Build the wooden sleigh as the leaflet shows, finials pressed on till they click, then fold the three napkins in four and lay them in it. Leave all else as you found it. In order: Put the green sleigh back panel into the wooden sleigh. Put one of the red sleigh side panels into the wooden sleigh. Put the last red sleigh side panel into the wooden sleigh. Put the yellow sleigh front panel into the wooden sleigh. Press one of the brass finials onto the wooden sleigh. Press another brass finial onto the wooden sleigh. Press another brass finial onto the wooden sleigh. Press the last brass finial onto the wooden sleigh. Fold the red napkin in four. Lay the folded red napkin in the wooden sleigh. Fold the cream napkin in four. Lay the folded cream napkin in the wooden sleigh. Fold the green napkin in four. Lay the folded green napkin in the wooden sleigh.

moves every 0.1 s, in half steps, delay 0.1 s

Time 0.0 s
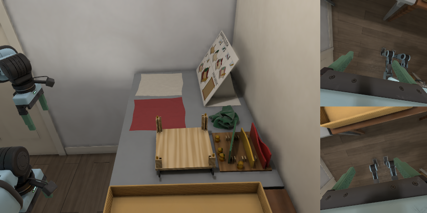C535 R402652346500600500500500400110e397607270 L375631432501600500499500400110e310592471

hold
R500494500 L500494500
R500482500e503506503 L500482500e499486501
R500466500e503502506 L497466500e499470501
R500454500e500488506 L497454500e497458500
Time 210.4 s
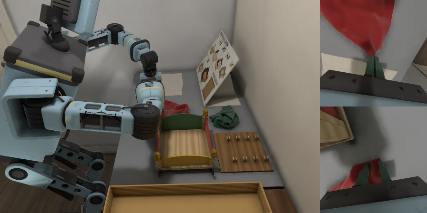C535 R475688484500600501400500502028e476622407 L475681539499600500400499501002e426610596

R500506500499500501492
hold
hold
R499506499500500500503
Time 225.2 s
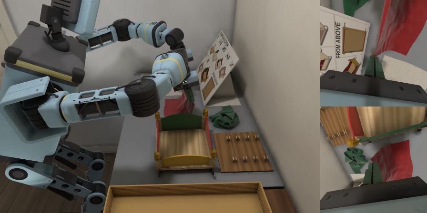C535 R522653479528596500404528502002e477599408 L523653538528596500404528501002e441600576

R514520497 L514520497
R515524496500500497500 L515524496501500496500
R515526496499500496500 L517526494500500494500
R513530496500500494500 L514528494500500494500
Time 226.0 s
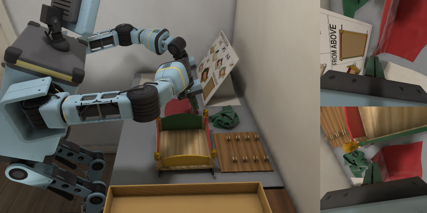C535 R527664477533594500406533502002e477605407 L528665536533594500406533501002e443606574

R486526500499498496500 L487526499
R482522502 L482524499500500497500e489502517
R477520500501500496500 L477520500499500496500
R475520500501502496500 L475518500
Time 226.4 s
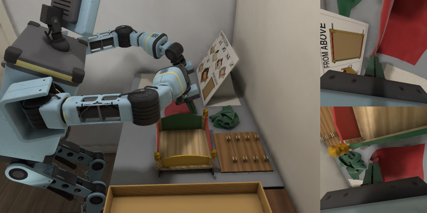C535 R524670477535594499406535501002e477607406 L525670536536593500407536502002e440608578

R472518500500500497500 L472518500500500497500
R475514500500500497500 L473516502
R475514500499500496500 L473516502500500497500
R472516500499500496500 L472516500499500496500
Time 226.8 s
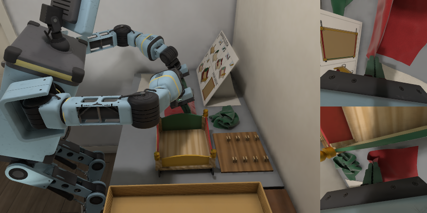C535 R518673477538592500408538502002e477609404 L519674536538593500408538502002e437609583

R472514500499500496500 L472514500500500494500
R472514500500500497500 L472514500
R472514500501500496500 L472514500500500497500
R472514500 L472514500
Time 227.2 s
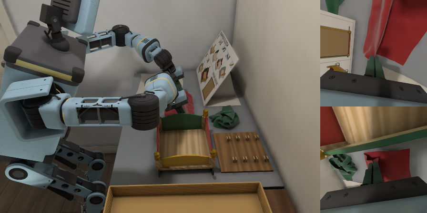C535 R512677478541591499409541501002e477610403 L513677536541591499409541502002e434610587

R473514502 L473514502500500497500
R475514500499500499500 L473514502e489498514
R475514500e500504500 L473514502
R479510499 L479510499
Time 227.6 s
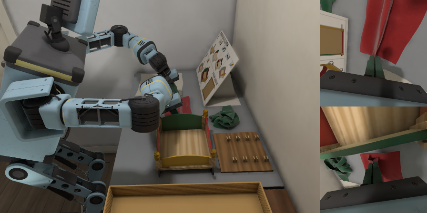C535 R506680478542591499409542501002e477612403 L507680537542591499409542502002e431611590

R484506502 L484508499
R492506500 L492506500
L497502500
hold
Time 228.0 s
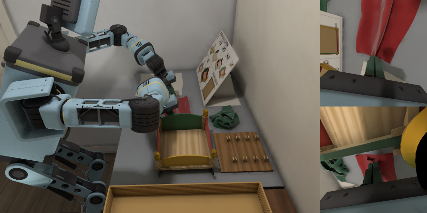C535 R503681478542591499409542501002e477612403 L504681536542591499409542502002e431611591

L500500500
hold
R497500500 L497498500
R492498500500500500532 L492496500500500500532
R492496500
L497498500
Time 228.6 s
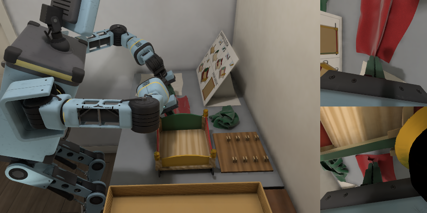C535 R502681478542591499409542501012e477612403 L503681536542591499409542502012e430611592

hold
hold
R497492500 L500498500
R493482502 L497494500
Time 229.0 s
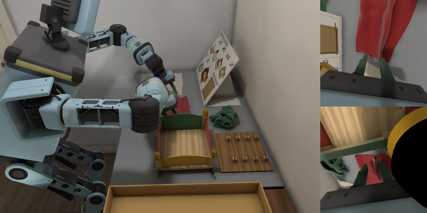C535 R502680478542591499409542501034e477612403 L503681536542591499409542502034e430611592

R490466507500498500500 L494486500
R486452512499494501505 L493480502
R489454517496484507500 L493478502
R496466524492474511504 L490478502
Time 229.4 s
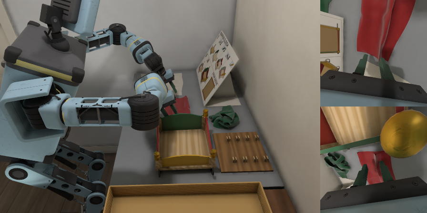C535 R499673479541591500409541498039e477607403 L502677537543590499410543502034e429609593

R502478527490468513500 L490476502500498503500
R503482528490466513503 L490476504499498504507
R505480527490466513500e500480523 L490478507500500506500
R505480527490466513500 L487480510500500508511
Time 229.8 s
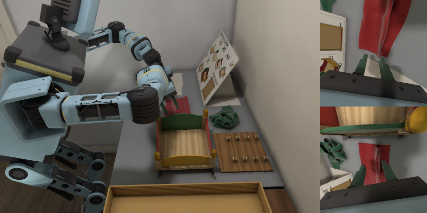C535 R500667485532595502409532474045e477603408 L500672537541591499409541501040e428606594

R503480525490466513500 L487480513500500511500
R503480525490466513505 L486482514502500513504
R503482525490466513500 L486482514500500514500
R503484525490466513504 L486482514500500514504
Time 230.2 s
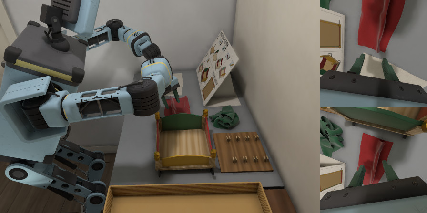C535 R501663490523597502416520449050e477601414 L497668540533594500406533501049e426604595

R506488523490464510500 L487482516500500514500
R507496521494464509504 L487482516500500514505
R509504520496464507500 L486484517500500514500
R510506518496464507504 L485484516500500514507
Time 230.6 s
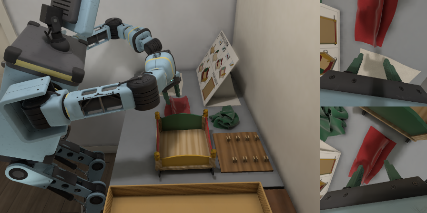C535 R502661495515599501432511428058e477602420 L494664543523597500403523501058e426602596

R509506520497462506500 L483486517500500514500
R509506520499462507504 L482488519502500513507
R509506517497464509500 L482496519500500511500e492488506
R509506517496464507504 L480500517500500511508e490490507
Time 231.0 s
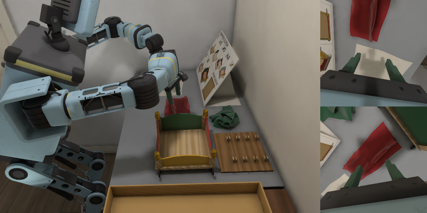C535 R504663499509600502454506411066e476604425 L490662547513599500401513501072e424600597

R510506518497464506500 L479504519500500511500
R510508518497464506503 L478508520500500511507
R510504518499464507500 L480506517500500511500
R507504515499466507500 L482506516500500508503
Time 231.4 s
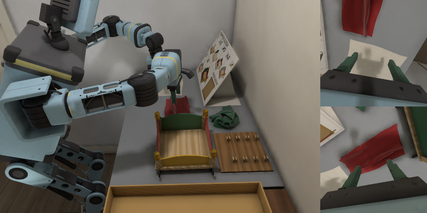C535 R506664503504600501479502402073e475605432 L486662551505600500400505501087e423600598

R507504513497472506500 L485504513502500507500
R504504510497480503500 L489502511500500506500
R503502506499488501500 L494502506
R501500501500496500503
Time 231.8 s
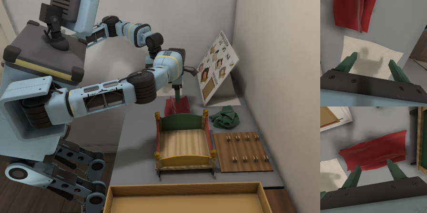C535 R507665506500600500498500400073e473606436 L483663554500600500400500501090e421600600

L500500500
hold
hold
hold
R500502494 L506502494500500500494
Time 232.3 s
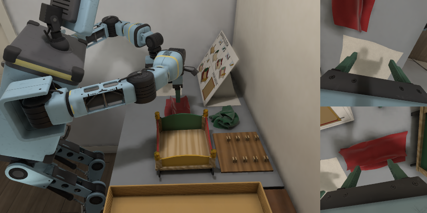C535 R507665506500600500498500400076e473606436 L483663554500600500400500501090e421600600

R501506487 L514506488500500500480
R504512479 L525510480
R504514473 L532512473501500501483
R505516469 L536512471
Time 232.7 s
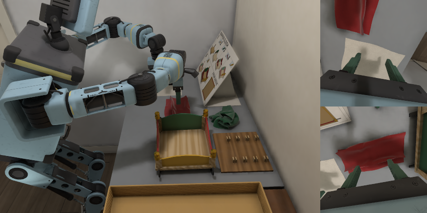C535 R508667502500600500498500400076e475607432 L488665550500600500400500501056e426601595

R504516467 L538512470500500500483
R502518466500498500500 L539514468
R504518467 L539514468501500499483
R502522472 L539516468e535506459
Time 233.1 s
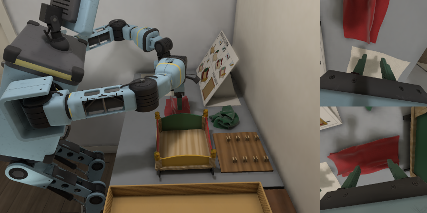C535 R509670495500600500499500400076e476609425 L496668543499600500400499501024e434604587

R502526475 L538518470500500500488e532508459
R501530479 L534526474e524512464
R501530484 L531532480499500499495
R498538487 L525544486
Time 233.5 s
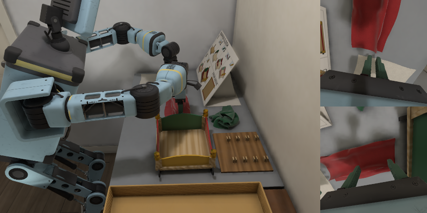C535 R509677490500600500499500400076e477612420 L503674538499600500400499501005e440606579

R500536492 L521544490
R499534496 L513546493
R499534499 L506544497
R499526499 L500536500
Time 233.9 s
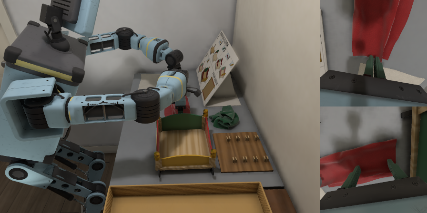C535 R509683489500600500499500400076e476615420 L506682536499600500400499501005e442611575

R499516499 L499524499
R497508500 L497512500
R494504500 L494504500
R490500502 L490500502
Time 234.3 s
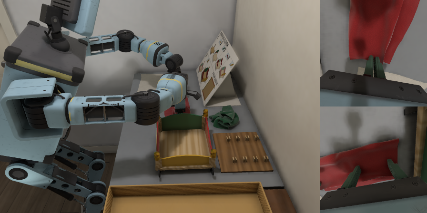C535 R508687489500600500499500400076e476617419 L506687536500600500400500501005e442614575

R487500502 L487500502
R486498500 L486500500
R484500499 L484500499e497490509
R484500499500500500497 L486500500
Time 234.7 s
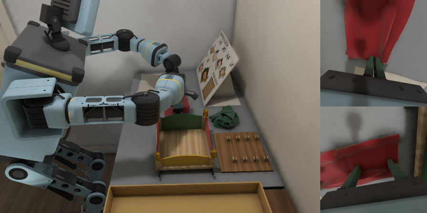C535 R505686489500600500499500400076e476617418 L503687536500600500400500501005e441613577

R483500500 L484500502
R484498502 L484500502
R487500502 L486500500
R489500500 L490500499
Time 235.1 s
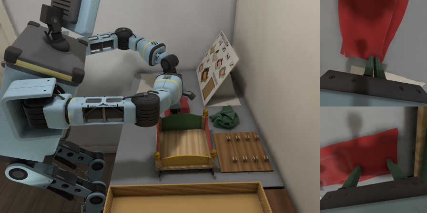C535 R502686489500600500499500400073e477617417 L500687536500600500400500501005e439612580

L494500500
R497500500500500500503 L496500501
hold
hold
